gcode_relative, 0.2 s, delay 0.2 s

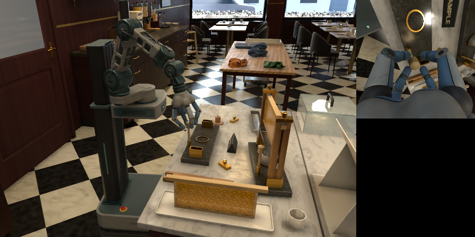R 342 -312 152, 26 -12 -96, 41 -89 22, 39, tips 0 -29 158, 29 0 158, 0 29 157, -29 0 157. Base. Camera 419 -1499 712, -10 91 -41, 99 10 -1

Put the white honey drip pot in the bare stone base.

G91 G1 X25.9 Y-6.4 Z24.8 A1.7 B-1.2 C-4.7 S71.6
